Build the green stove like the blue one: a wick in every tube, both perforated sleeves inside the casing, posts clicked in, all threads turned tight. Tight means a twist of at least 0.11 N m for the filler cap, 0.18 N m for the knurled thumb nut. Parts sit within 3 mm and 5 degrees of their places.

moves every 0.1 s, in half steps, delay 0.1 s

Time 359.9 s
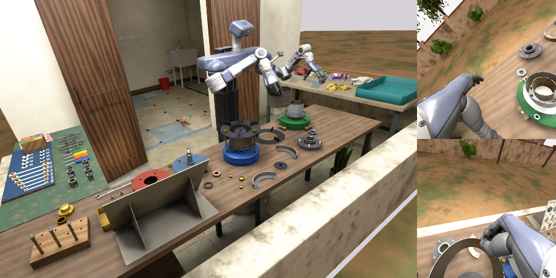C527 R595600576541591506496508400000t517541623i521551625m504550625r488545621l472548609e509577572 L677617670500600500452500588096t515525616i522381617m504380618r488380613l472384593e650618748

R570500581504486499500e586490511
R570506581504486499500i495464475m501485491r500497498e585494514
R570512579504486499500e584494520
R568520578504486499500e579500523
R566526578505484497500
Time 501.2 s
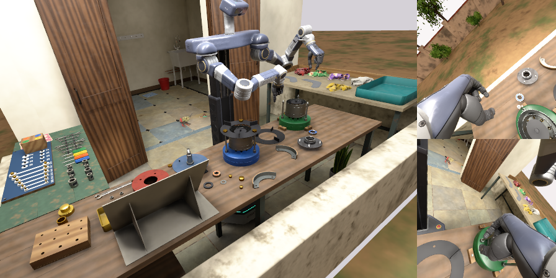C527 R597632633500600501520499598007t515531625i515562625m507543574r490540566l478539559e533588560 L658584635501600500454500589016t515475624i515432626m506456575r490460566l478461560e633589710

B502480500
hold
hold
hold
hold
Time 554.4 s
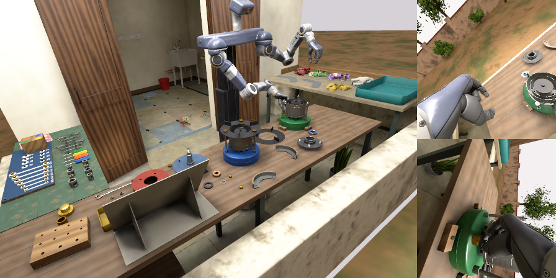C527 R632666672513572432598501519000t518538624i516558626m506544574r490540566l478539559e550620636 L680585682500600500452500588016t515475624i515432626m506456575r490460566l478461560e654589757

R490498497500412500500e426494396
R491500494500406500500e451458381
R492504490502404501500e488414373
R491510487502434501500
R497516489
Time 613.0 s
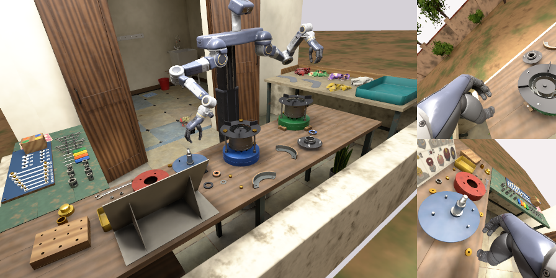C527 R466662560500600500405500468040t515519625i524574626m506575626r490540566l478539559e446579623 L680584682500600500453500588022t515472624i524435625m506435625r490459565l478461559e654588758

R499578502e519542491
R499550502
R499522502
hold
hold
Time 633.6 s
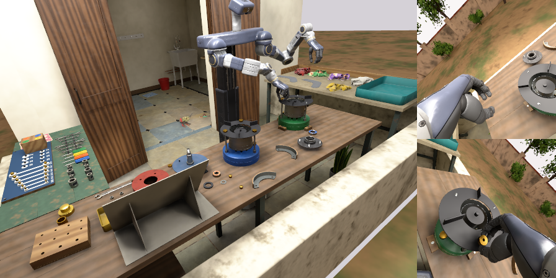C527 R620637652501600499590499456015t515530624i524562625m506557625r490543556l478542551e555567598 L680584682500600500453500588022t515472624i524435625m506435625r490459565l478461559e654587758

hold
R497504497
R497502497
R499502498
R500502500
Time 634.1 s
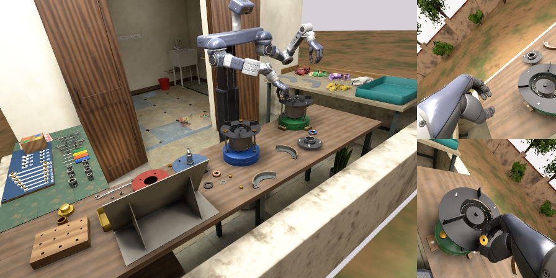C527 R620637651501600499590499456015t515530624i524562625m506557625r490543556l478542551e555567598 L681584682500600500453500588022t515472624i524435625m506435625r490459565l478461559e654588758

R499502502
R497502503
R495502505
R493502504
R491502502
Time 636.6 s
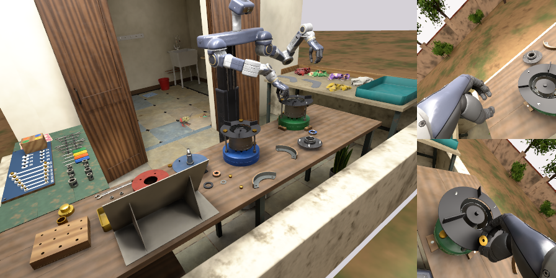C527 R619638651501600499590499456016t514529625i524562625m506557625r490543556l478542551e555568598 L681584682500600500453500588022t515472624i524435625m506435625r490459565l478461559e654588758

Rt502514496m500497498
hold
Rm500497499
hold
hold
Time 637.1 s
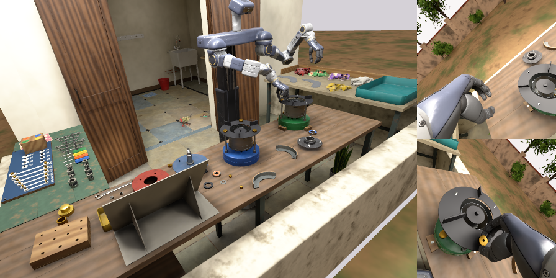C527 R619638651501600499590499456015t514530625i523562625m506557625r490543556l478542551e555568598 L681584682500600500453500588022t515472624i524435625m506435625r490459565l478461559e654588758

hold
hold
hold
hold
hold
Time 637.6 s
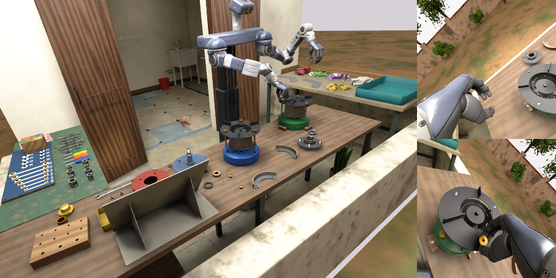C527 R619638651501600499590499456015t514529625i523562625m506557625r490543556l478542551e555568598 L681584682500600500453500588022t515472624i524435625m506435625r490459565l478461559e654588758

hold
hold
hold
hold
hold
hold
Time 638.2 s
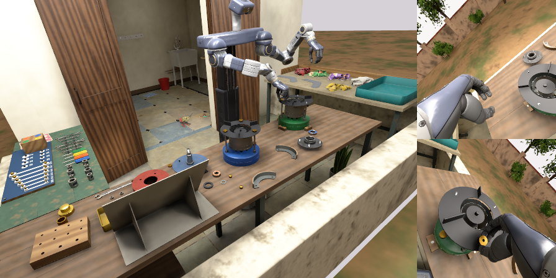C527 R619638651501600499590499456015t514529625i523562625m506557625r490543556l478542551e555568598 L681584682500600500453500588022t515472624i524435625m506435625r490459565l478461559e654588758

hold
hold
Ri499489496
hold
hold
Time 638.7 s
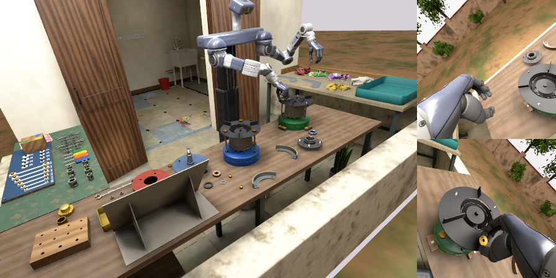C527 R619638651501600499590499456015t514529625i524562625m506557625r490543556l478542551e555568598 L681584682500600500453500588022t515472624i524435625m506435625r490459565l478461559e654588758

hold
R498500501
R497502503500506500500
R495504503500536500500e529512524
R495502503500570500500
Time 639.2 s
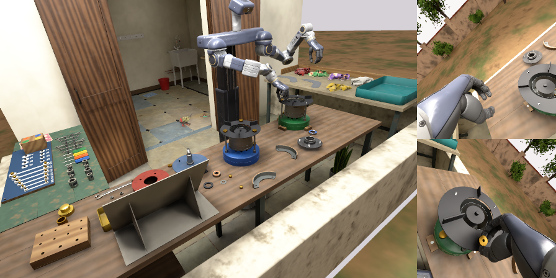C527 R619638651501600499587498452015t513529625i524561625m506556625r490543556l478542551e558570600 L681584682500600500453500588022t515472624i524435625m506435625r490459565l478461559e654588758

R497502505500586500500e558538563
R495502505499584502500
R495502505499554502500t507514496
hold
hold
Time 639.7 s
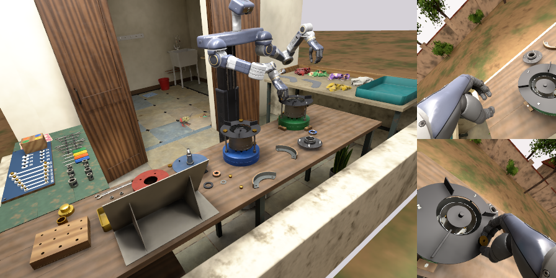C527 R619639652500600498544499410014t512530624i524561625m506557625r490543556l478542551e567577611 L681584682500600500453500588022t515472624i524435625m506435625r490459565l478461559e654588758

Rt506513497
Rt502506499i499495499m500499500
Rt499500500i500499500m500501500
Rt499499500i500501500m500502500
R498502501t500497500i500503500m500503500
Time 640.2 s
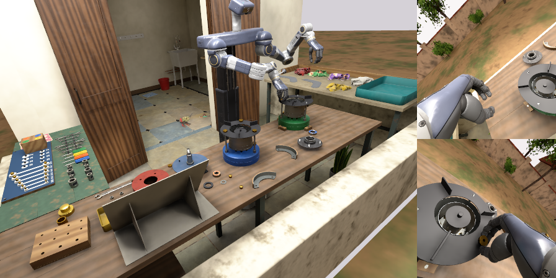C527 R619639652500600498544499410017t512529624i524563625m506558625r490543556l478542551e567577611 L681584682500600500453500588022t515472624i524435625m506435625r490459565l478461559e654588758

Rt500496500i500503500m500504500
Rt501494500i500506500m500510500r500499502l500499502
Rt502497500i500504500m500511500r500499504l500499503
Rm500506500r500497505l501498506
Rt502501500r500499506l500500504
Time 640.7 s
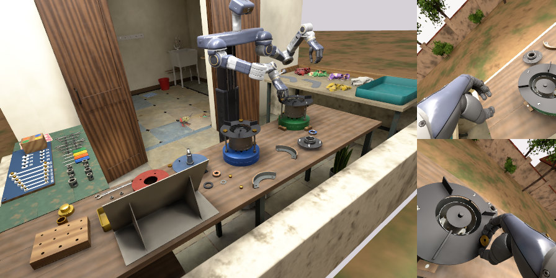C527 R619639652500600499544499410031t513523624i524569625m506570625r490541559l478540553e567577611 L681584682500600500453500588022t515472624i524435625m506435625r490459565l478461559e654588758

Ri499500500l500500502
R498492501r500501503l500500502e504490501
R499482502r500500502e502488499
R501476502502500499500r500500502e502486499
R501476502l501500501
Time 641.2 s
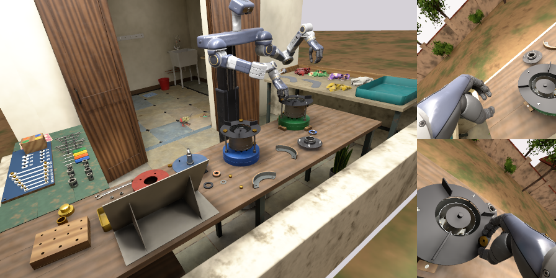C527 R619637652500600499544499410030t515524624i523569625m506570625r490540565l478540558e567575611 L681584682500600500453500588022t515472624i524435625m506435625r490459565l478461559e654588758

R501480502
Rl500500501
Rl500499501
hold
hold
hold
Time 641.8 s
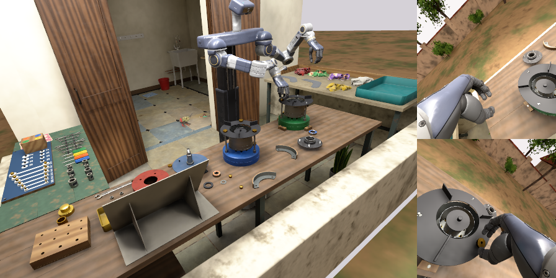C527 R620634653500600500544500410030t515524624i523569625m506570625r490541566l479539559e568574611 L681584682500600500453500588022t515472624i524435625m506435625r490459565l478461559e654588758

R496500499500462500500t500505500i500495500m501495500
R496500499500422500500t500512500i500488500m501488500e455472444
R496498499500408500500m500488500
R496498499502406501500t501505499i500497499m500498499e434468439
R496498499502406501500t500502500i500498500m500497500
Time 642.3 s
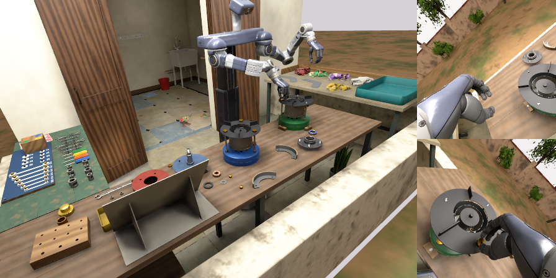C527 R620634652499600500588501453009t515535624i523558625m506559625r490541566l479539559e556568599 L681584682500600500453500588022t515472624i524435625m506435625r490459565l478461559e654588758

R496498501501406498500t501503499i500497499m500498499e432466453
R498498501501412498500t501508498i499494499m499494499r500500498l500501498
R498498501502418501500t500501500i500499500m500499500r500499500l501500500e464444480 Le499500502
R498498499502426501500t500504499i500499500m500498500r500500499l500500499e483436493
R499496498502438499500t499497501i501502501m500502501r500500501l500500501
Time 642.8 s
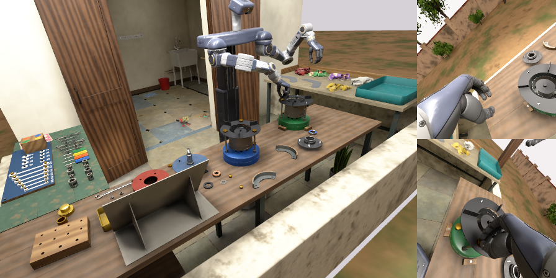C527 R619634653499600499595501531001t515539623i523555625m506556625r490540565l479539559e544555591 L681584682500600500453500588022t515472624i524435625m506435625r490459565l478461559e654587758

R499496498502446499500
R499498498501446498500
R500498500501442498500i500501500e484574490
R498500501500436500500
R496500501500430500500
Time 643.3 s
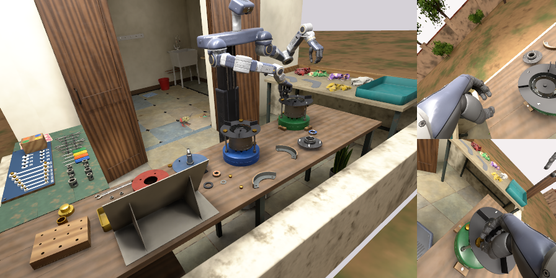C527 R620634652499600500567500575005t515537624i524557625m506557625r490540566l479539559e542565589 L681584682500600500453500588022t515472624i524435625m506435625r490459565l478461559e654587758

R497498503500420500500
R498498501500410500500
R498500501501406498500e569522545
R498500501501404498500
R498500501498404499500e582492563
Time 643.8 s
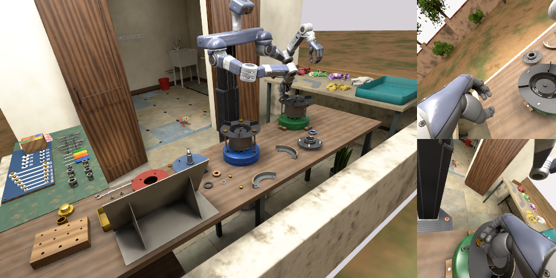C527 R620634652500600501491499600005t515537624i524557625m506557625r490540566l479539559e555574599 L681584682500600500453500588022t515472624i524435625m506435625r490459565l478461559e654587758

R496500501498406499500
R496500501500406500500e575484576
R496506499500418500500
R498514499498452499500
R496518499498496499500
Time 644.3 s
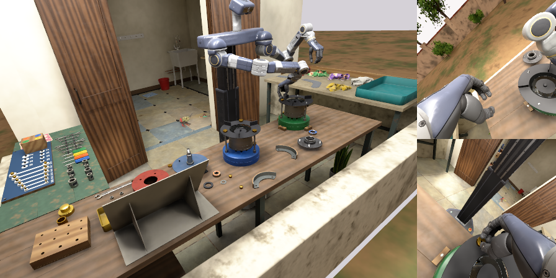C527 R620635653499600501426499568005t515537624i524557625m506557625r490540566l479539559e571572615 L681584683500600500453500588022t515472624i524435625m506435625r490459565l478461559e654587758

R497514497498546499500e471514468
R497514495498580499500e444516438
R499514496498594499500m501501501e428514427
R499514496498598499500i500503501e422516429
R499514498498598499500i500504501e418514437
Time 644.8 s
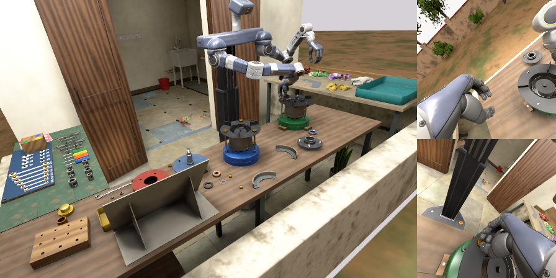C527 R620635653499600500483499598004t515537624i524555625m506556625r490540566l479539559e558574601 L680584682500600500453500588022t515472624i524435625m506435625r490459565l478461559e654587758

R497514497498596499500e421506446
R497514497498596499500i500504502m500502501e429490454
R497512497498592499500i500505502e445474465
R497512497501580498500i501505502m500503502e465444474
R497514497501568498500i501506502m500503502e489418487
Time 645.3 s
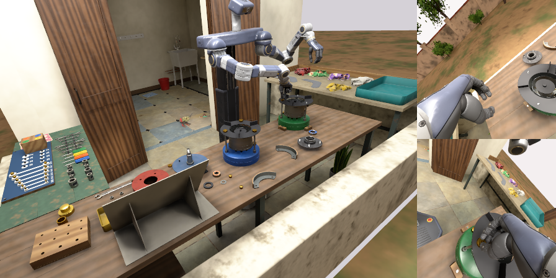C527 R620635653500600500561500579004t515536624i523555624m506556624r490540566l479539559e543567590 L680584682500600500453500588022t515472624i524435625m506435625r490459565l478461559e654587758

R497514497498560499500m500504502e510412503
R497514497499554502500i501507503e524416517
R497514497499548502500i501508503m500505502e529422524
R494514498499544502500t501501500i502509503e522456518
R492514498499544502500i502510503e509498505
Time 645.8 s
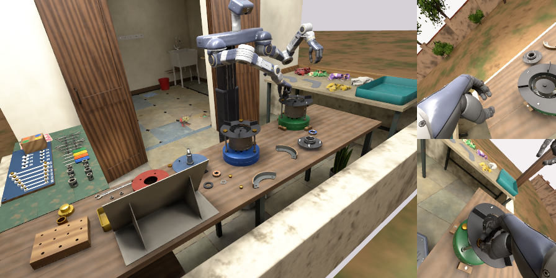C527 R620635653500600500590500543004t515536624i523554625m506556625r490540566l479539559e547547593 L680584682500600500453500588022t515472624i524435625m506435625r490459565l478461559e654587758

R492514498499554502500i502511503m501505502e507538498
R494514498500570500500e513564499
R496514499500584500500i502512503e528570510
R496514501502592501500e549560527
R498514501502594501500i502512503m500504502e564548546
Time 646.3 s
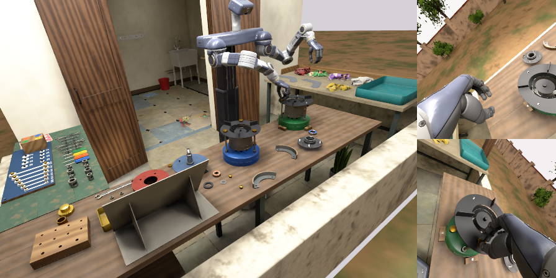C527 R620635652501600500598499478005t515537624i523554625m507557625r490540566l479539559e552558595 L680584682500600500453500588022t515472624i524435625m506435625r490459565l478461559e654587758

R498514501499596502500i502513503m500504503e569542553
R498514501499596502500e568540562
R498514501500596500500i503514504e561544566
R495508503502580501500i500498500e545538556
R493500504502544501500i499491498e521518528
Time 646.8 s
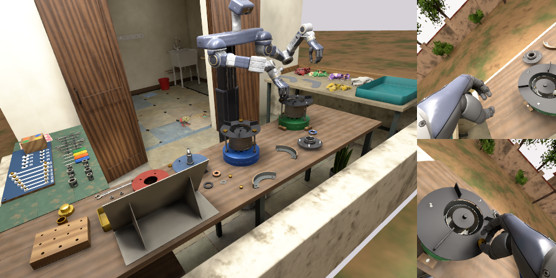C527 R620635652500600499549499413012t514535625i525566628m506557625r490540566l479539559e568568610 L681584682500600500453500588022t515472624i524435625m506435625r490459565l478461559e654587758

R495494503t502503499i498491497
R496496501
R496498501501502498500t500501500
Rt500499500m500498499
Rm500497498
